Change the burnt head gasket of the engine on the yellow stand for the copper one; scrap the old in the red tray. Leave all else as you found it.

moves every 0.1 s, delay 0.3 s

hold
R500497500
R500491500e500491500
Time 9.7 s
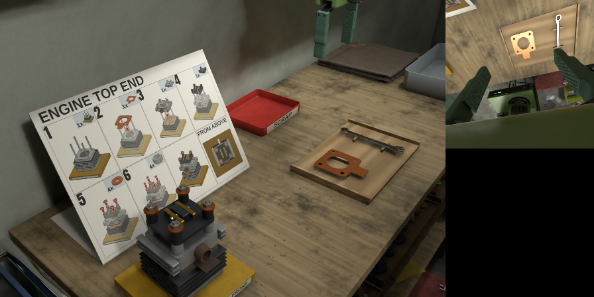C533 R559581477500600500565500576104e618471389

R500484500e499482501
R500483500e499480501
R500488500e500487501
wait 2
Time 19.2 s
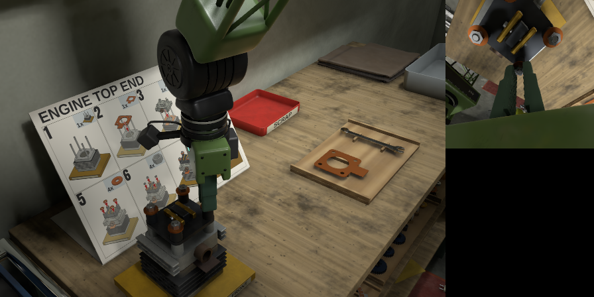C533 R495614385500600500469500595012e540467320

R500500499500459500500
R500500499499460500500
R500500499499460500500
R500500499500460500500
R500500499500460500500
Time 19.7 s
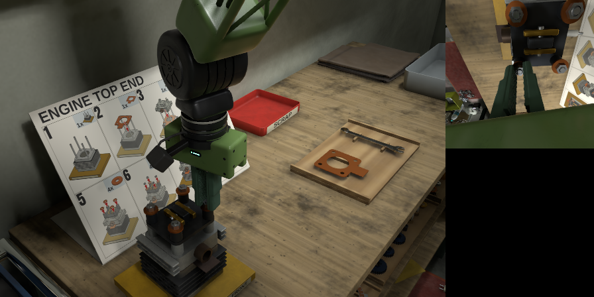C533 R495614385500600500411500546012e541467320

R500500499500467500500
R500500499500475500500
R500500499500486500500
R500500499500495500500
hold
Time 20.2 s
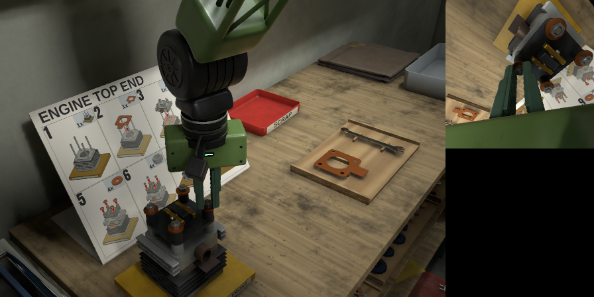C533 R494614385500600500402500479012e541467320

hold
R500500500500500500500
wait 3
R499500500500500500510
R500500500500500500507
R500500500
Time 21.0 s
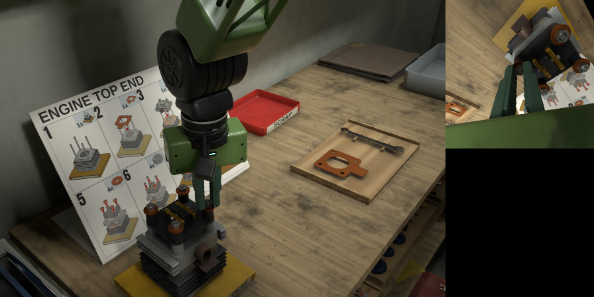C533 R494614385500600500405500470012e541467320

hold
R500500500500504500500
R500500500499519500500
R500500500499534500500
R500500500500540500500
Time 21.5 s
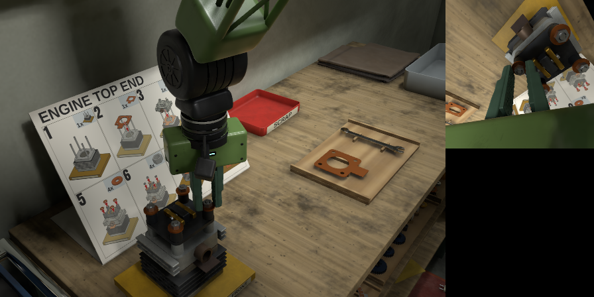C533 R494614385500600500404500471019e541467320

R500500500500540500500
R500500500500540500500
R500500500500541500500
R500499500500540500500
R500500500500540500500
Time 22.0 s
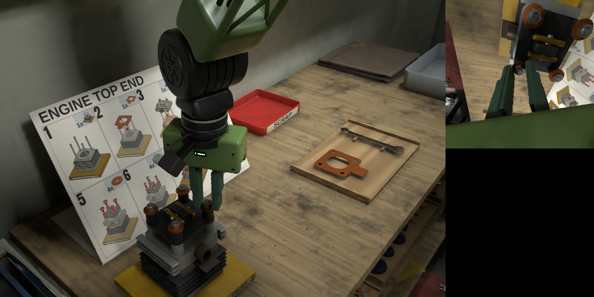C533 R494614385500600500406500535019e541467320

R500500500500540500500
R500500500500540500500
R500500500500540500500
R500500500500541499500
R500500500500541500500
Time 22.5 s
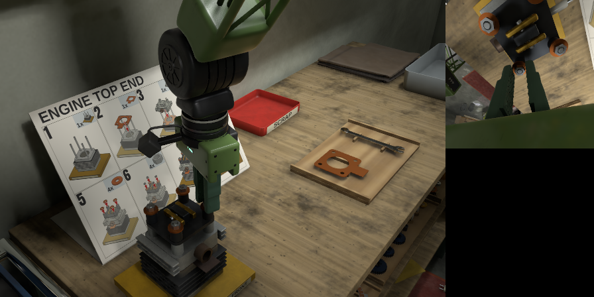C533 R494614385500600500457500590019e541467320

R500500500500540500500
R500500500500540500500
R500500500500540500500
R500500500500540500500
R500500500500540500500
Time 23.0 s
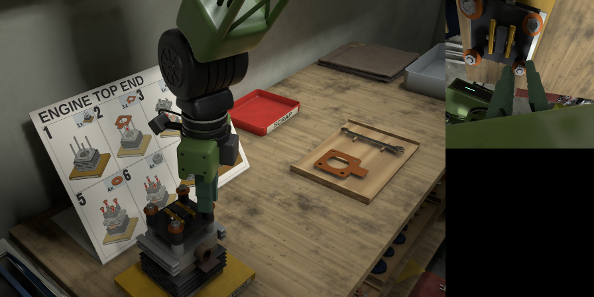C533 R495614385500600500532500595019e541467320

R500500500500540500500
R500500500500540500500
R500500500500541500500
R500500500500541500500
R500500500500540500500
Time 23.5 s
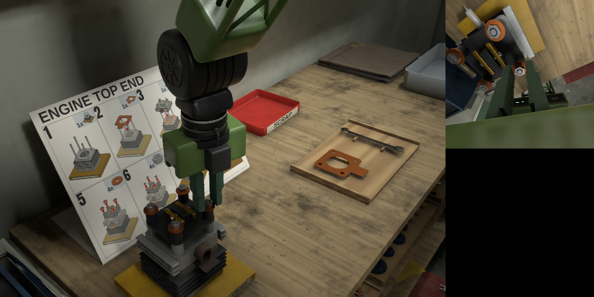C533 R494614385500600500585500553019e541467320

R500500500500540500500
R500500500500540500500
R500500500500540500500
R500500500500540500500
R500500500500540500500
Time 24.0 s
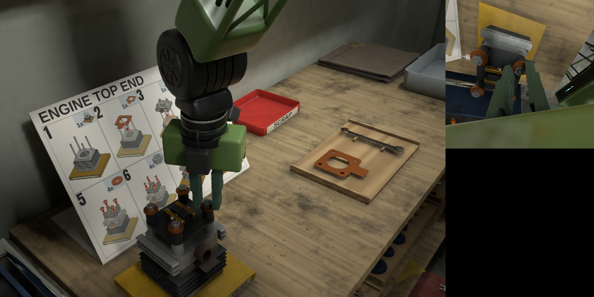C533 R494614385500600500596500471019e540467320

R500500500500540500500
R500500500500541500500
R500500500500541500500
R500500500500540500500
R500500500500538500500
